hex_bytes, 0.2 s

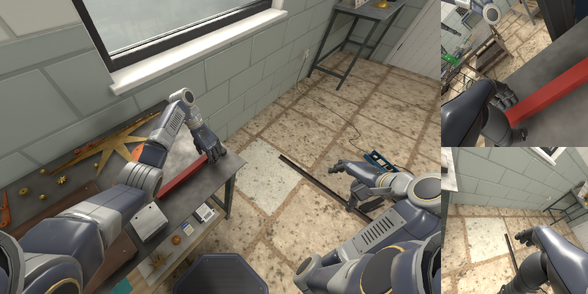R 347 489 221, 0 100 0, 0 0 100, 96, tips 15 -12 123, 21 106 124, 4 106 125, -13 107 122, -28 104 102. L -60 600 406, 0 100 -1, -71 0 70, 46, tips 15 -16 124, 21 -77 125, 4 -78 126, -12 -78 122, -27 -80 109. Base. Head 0 53. Camera 622, 0 80 60, 100 0 0

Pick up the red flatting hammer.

8008008008008008000008008008008008008008008008008008008008008008007FB80086F80080080084A800800800800800800800800800800800800800800800800800800800800
